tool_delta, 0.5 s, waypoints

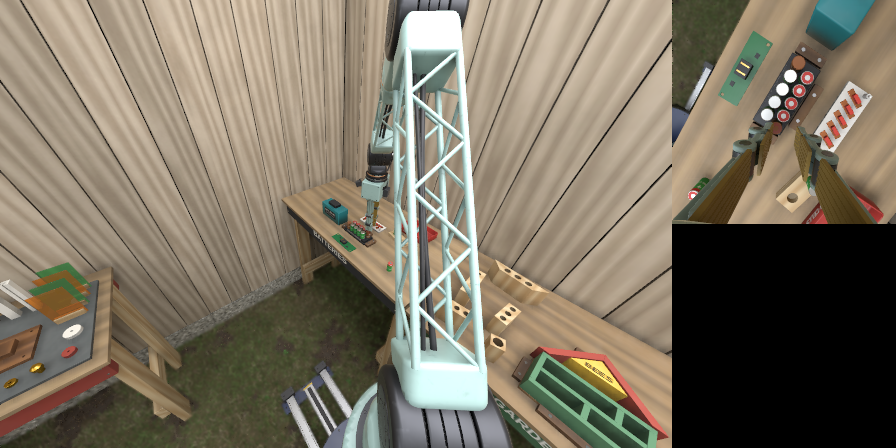R 168 646 855, 1 100 2, 48 -2 88, 36. Base. Camera 740, 0 60 80, 100 0 0

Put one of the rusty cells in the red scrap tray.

R497487505502500495499 B500500500
